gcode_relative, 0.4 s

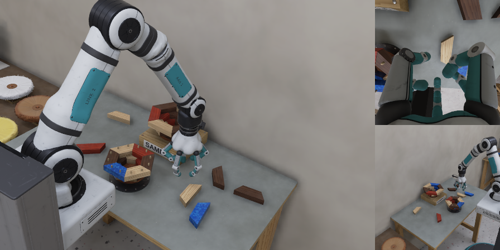R 490 -133 121, 0 1 -100, -80 -60 0, 57, tips 0 -37 147, 26 -8 108, 21 30 147, -22 29 147, -25 -9 108. Base. Camera -457 -633 1048, 72 38 -58, 52 -85 8

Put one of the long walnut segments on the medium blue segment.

G91 G1 X56.5 Y-93.6 Z-20.4 A-0.3 B-0.2 C-13.6 S57.4
